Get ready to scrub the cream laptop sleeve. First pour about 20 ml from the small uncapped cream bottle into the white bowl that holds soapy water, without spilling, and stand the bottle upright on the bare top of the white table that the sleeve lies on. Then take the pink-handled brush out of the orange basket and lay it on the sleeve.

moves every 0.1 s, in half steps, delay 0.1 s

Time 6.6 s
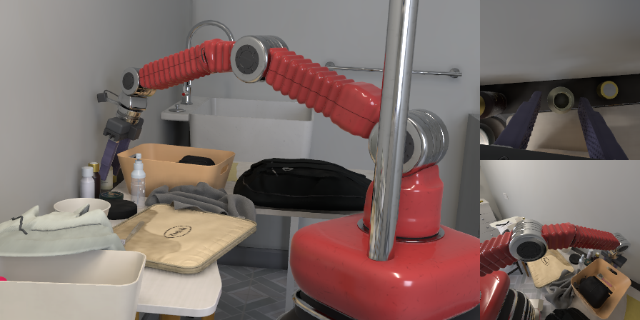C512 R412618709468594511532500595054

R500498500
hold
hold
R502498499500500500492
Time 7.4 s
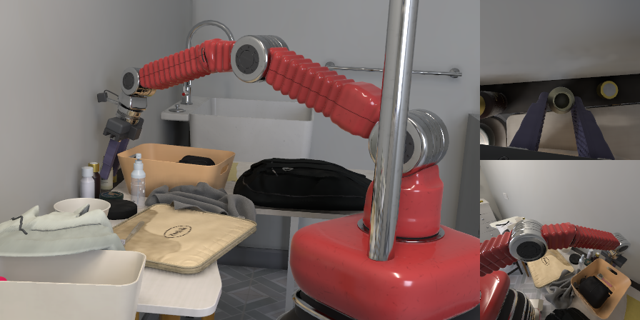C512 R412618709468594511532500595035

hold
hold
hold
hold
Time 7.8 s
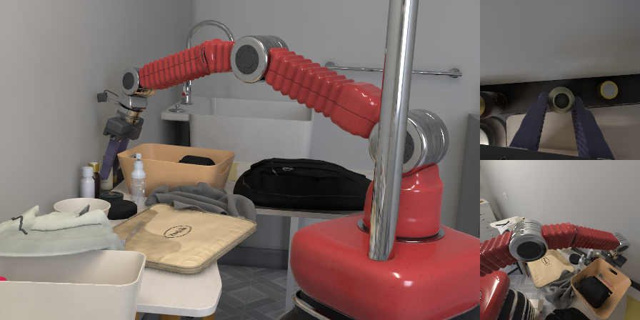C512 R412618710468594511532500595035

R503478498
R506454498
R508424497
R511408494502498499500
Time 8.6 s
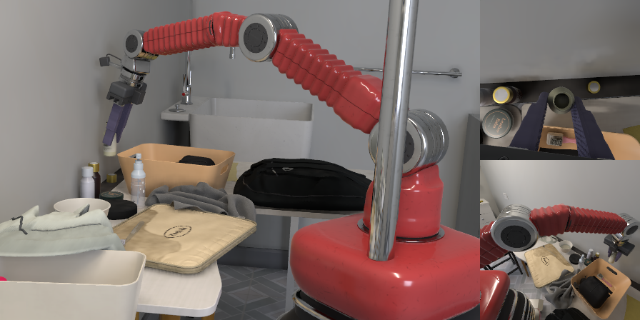C512 R415591707469594512530498595035

R511462402512478489500
R508486391515474486500
R507498387516472485500
R509498386515472486500
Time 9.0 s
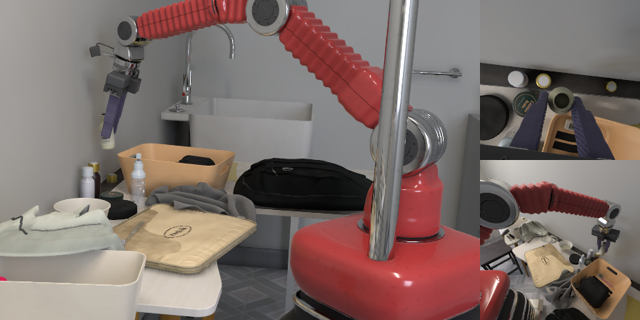C512 R417585686474595516513487598035

R509498386514474485500
R507500387514474485500
R508504388515472486500
R508508388515472486500
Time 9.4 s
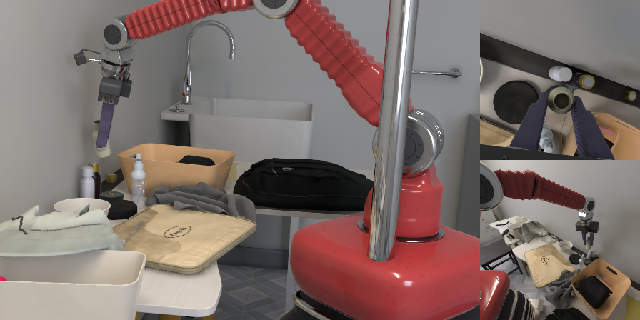C512 R418585662481596522492476597035

R507516390515474486500
R506526392514474485500
R505534398515472486500
R504536409518470487500
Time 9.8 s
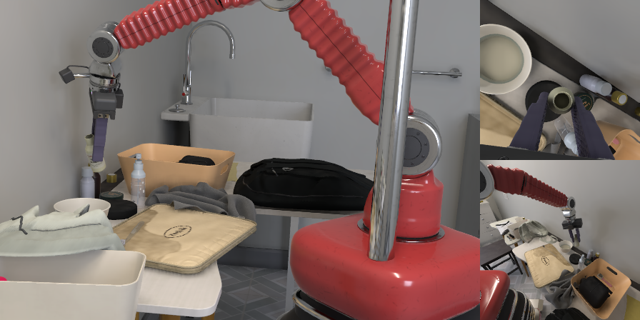C512 R419590640486595529470468590035

R501532432520468490500
R497526457524466492500
R493516480526466495500
R489510496528468497500
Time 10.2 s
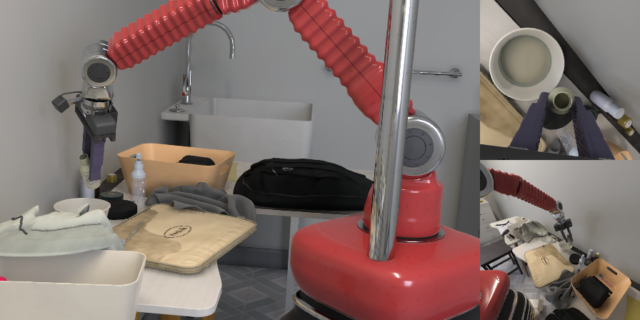C512 R418597627484590541448458574035

R489508506528468497500
R489508508528466497500
R487506510527466499500
R488504507527468499500
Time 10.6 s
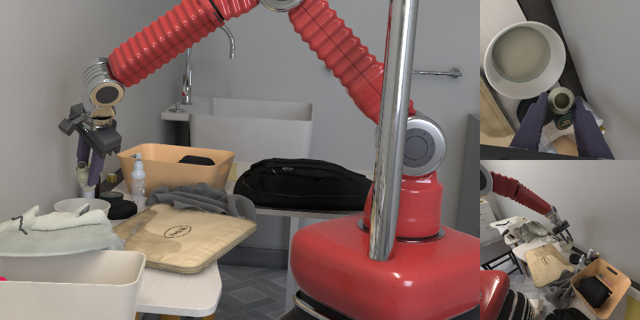C512 R416599629476581553431447550035

R489506506528470501500
R488508504528470501500
R487508502528470504500
R487508500528472507500
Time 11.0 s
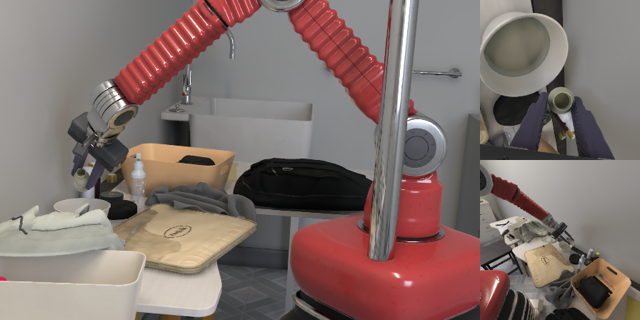C512 R413601630463570561423440522035

R489506498523476507500
R490500500520482507500
R493496500518486507500
R494496499515488506500
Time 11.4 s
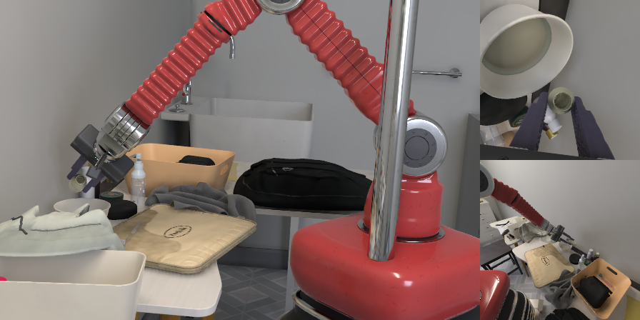C512 R410602630450557565424434499035

hold
R500496500504498502500
hold
hold
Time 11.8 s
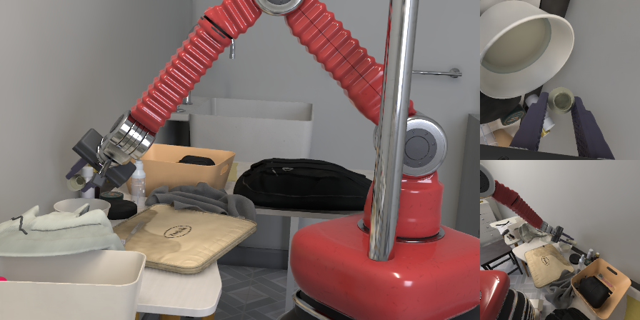C512 R410602630446552566426433492035

hold
hold
hold
hold
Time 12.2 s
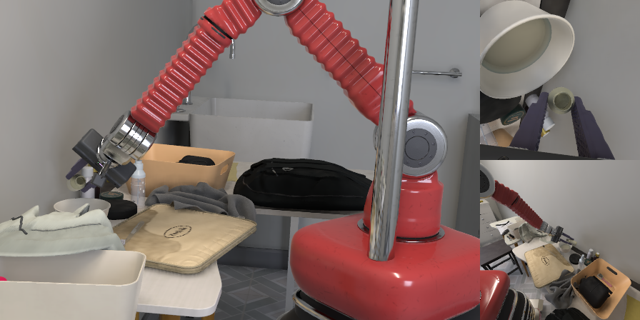C512 R410602630446552566426433492035

hold
R500498500504500502500
R500496500505500504500
R500496500507500502500
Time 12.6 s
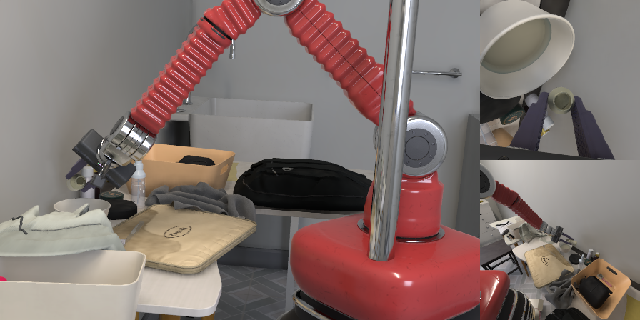C512 R410602630446551567427433491035

R499496498507500502500
R499498498508500504500
R500496500508500504500
R500496500508500504500
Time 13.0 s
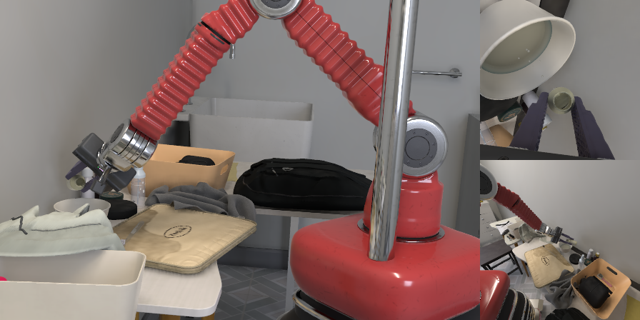C512 R410602630445546569428432488035

R502496499505500504500
R502498499504500502500
hold
hold
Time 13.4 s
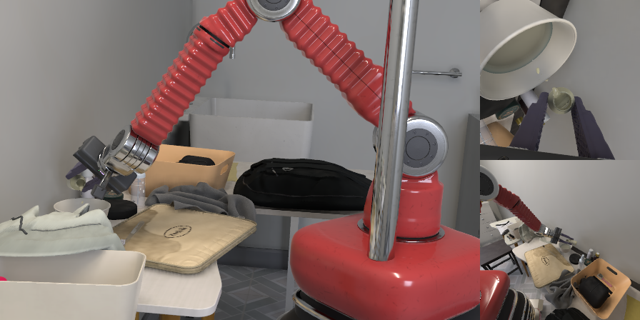C512 R410601630444543571429431485035

R500496500
hold
hold
hold
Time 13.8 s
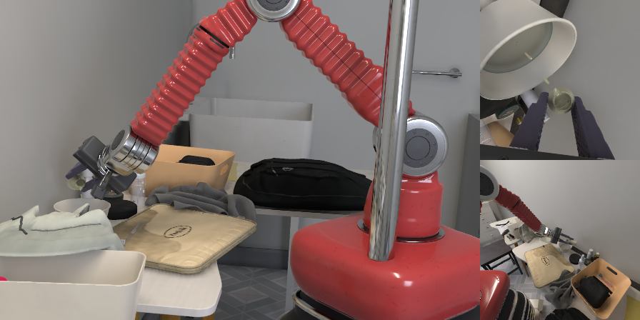C512 R410601630444542571429431485035

hold
hold
hold
hold
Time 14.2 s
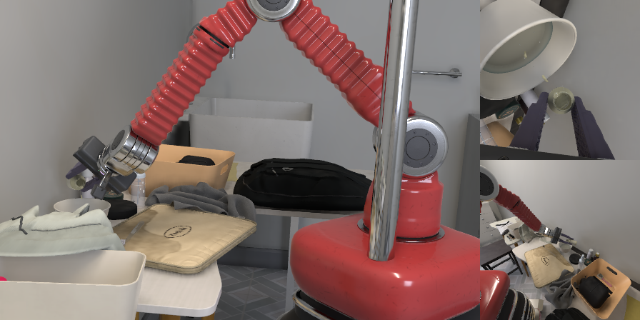C512 R410601630444542571429431485035

hold
hold
hold
hold
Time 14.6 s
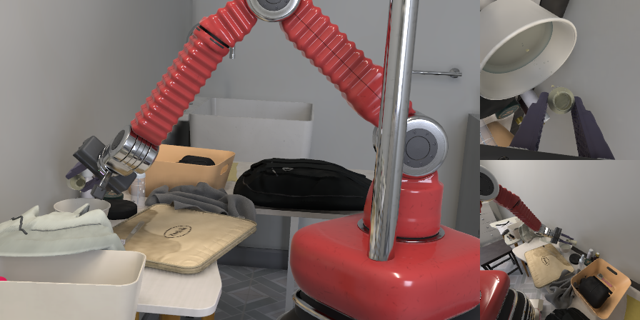C512 R410601630444542571429431485035

hold
hold
hold
hold
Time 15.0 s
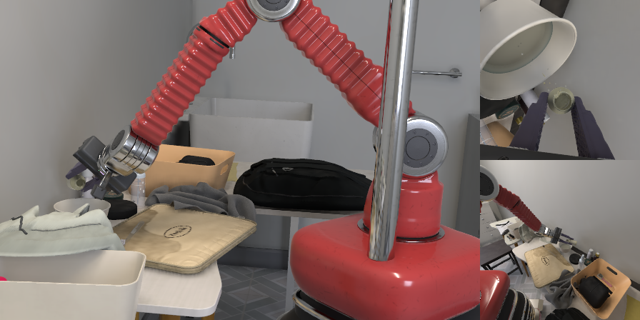C512 R410601630444542571429431485035

hold
hold
hold
hold
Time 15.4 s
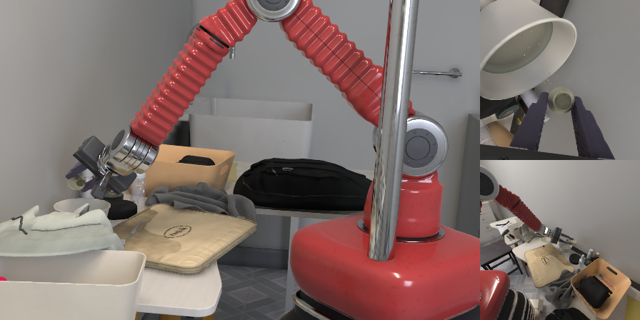C512 R410601630444542571429431485035

hold
hold
hold
hold
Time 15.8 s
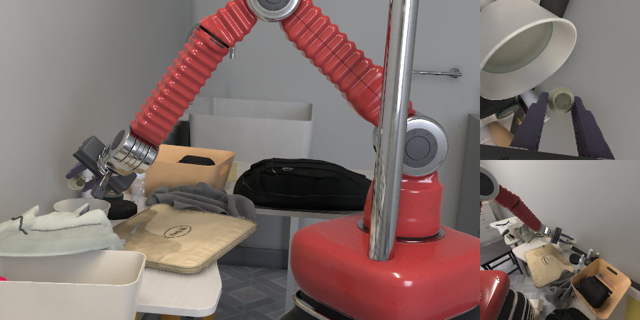C512 R410601630444542571429431485035

hold
hold
hold
R500498500504500502500
